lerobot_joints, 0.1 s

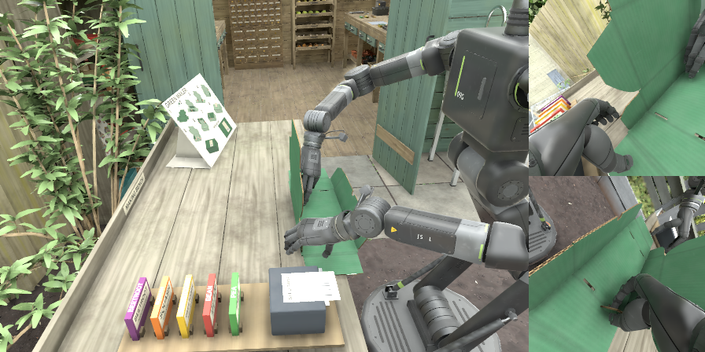R joints 62 36 -83 90 71 -51 -48, 490 -101 883, 34 -18 -92, -5 98 -21, 37, tips 13 36 125, 21 46 116, 1 129 118, -13 115 119, -28 95 107. L joints 36 54 -54 98 52 -34 24, 509 222 904, 13 -23 -96, -92 33 -20, 70, tips 15 -4 124, 21 -89 126, 4 -89 125, -12 -90 122, -27 -90 109. Torso joints 393. Base. Camera 589 888 1519, 3 -86 -51, -100 0 -5
{"right_j1.pos": 61.7, "right_j2.pos": 35.8, "right_j3.pos": -82.6, "right_j4.pos": 90.0, "right_j5.pos": 71.5, "right_j6.pos": -50.6, "right_j7.pos": -48.4, "right_grip.pos": 38, "right_thumb_x.pos": 12.6, "right_thumb_y.pos": 35.7, "right_thumb_z.pos": 125.2, "right_index_x.pos": 20.5, "right_index_y.pos": 45.9, "right_index_z.pos": 116.3, "right_middle_x.pos": 0.6, "right_middle_y.pos": 129.2, "right_middle_z.pos": 118.4, "right_ring_x.pos": -13.3, "right_ring_y.pos": 115.0, "right_ring_z.pos": 118.6, "right_little_x.pos": -28.2, "right_little_y.pos": 95.0, "right_little_z.pos": 107.0, "left_j1.pos": 35.9, "left_j2.pos": 53.5, "left_j3.pos": -53.9, "left_j4.pos": 97.8, "left_j5.pos": 51.6, "left_j6.pos": -34.4, "left_j7.pos": 23.6, "left_grip.pos": 73, "left_thumb_x.pos": 14.8, "left_thumb_y.pos": -4.0, "left_thumb_z.pos": 124.0, "left_index_x.pos": 21.2, "left_index_y.pos": -89.4, "left_index_z.pos": 125.5, "left_middle_x.pos": 4.2, "left_middle_y.pos": -89.1, "left_middle_z.pos": 125.1, "left_ring_x.pos": -12.4, "left_ring_y.pos": -90.0, "left_ring_z.pos": 121.7, "left_little_x.pos": -27.2, "left_little_y.pos": -90.5, "left_little_z.pos": 108.8, "t1.pos": 393.5, "forward.pos": 0.0, "left.pos": 0.0, "turn_left.pos": 0.0}

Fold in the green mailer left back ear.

{"right_j1.pos": 61.7, "right_j2.pos": 34.4, "right_j3.pos": -84.0, "right_j4.pos": 88.4, "right_j5.pos": 70.1, "right_j6.pos": -52.2, "right_j7.pos": -47.7, "right_grip.pos": 22, "right_thumb_x.pos": 17.3, "right_thumb_y.pos": 61.0, "right_thumb_z.pos": 116.3, "right_index_x.pos": 19.8, "right_index_y.pos": 37.0, "right_index_z.pos": 111.1, "right_middle_x.pos": 4.8, "right_middle_y.pos": 123.5, "right_middle_z.pos": 121.7, "right_ring_x.pos": -13.2, "right_ring_y.pos": 115.2, "right_ring_z.pos": 118.5, "right_little_x.pos": -27.4, "right_little_y.pos": 95.4, "right_little_z.pos": 107.6, "left_j1.pos": 29.2, "left_j2.pos": 50.7, "left_j3.pos": -49.5, "left_j4.pos": 107.2, "left_j5.pos": 31.5, "left_j6.pos": -43.2, "left_j7.pos": 40.2, "left_grip.pos": 74, "left_thumb_x.pos": 14.8, "left_thumb_y.pos": -3.9, "left_thumb_z.pos": 124.0, "left_index_x.pos": 21.1, "left_index_y.pos": -90.1, "left_index_z.pos": 125.7, "left_middle_x.pos": 4.2, "left_middle_y.pos": -89.5, "left_middle_z.pos": 125.0, "left_ring_x.pos": -12.4, "left_ring_y.pos": -90.2, "left_ring_z.pos": 121.7, "left_little_x.pos": -27.3, "left_little_y.pos": -91.6, "left_little_z.pos": 108.7, "t1.pos": 393.0, "forward.pos": 0.1, "left.pos": 0.0, "turn_left.pos": 0.0}
